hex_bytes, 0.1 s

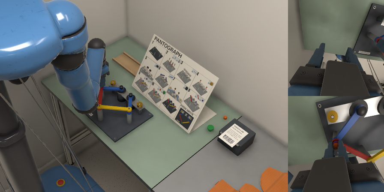R -203 1251 1309, 0 100 0, 67 0 -75, 15. L -330 1203 1410, 0 100 0, 67 0 -74, 60. Base. Camera 2146, 0 72 70, 100 0 0

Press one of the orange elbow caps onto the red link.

8018007DB800800800FFF8008008008008008005CC800800800
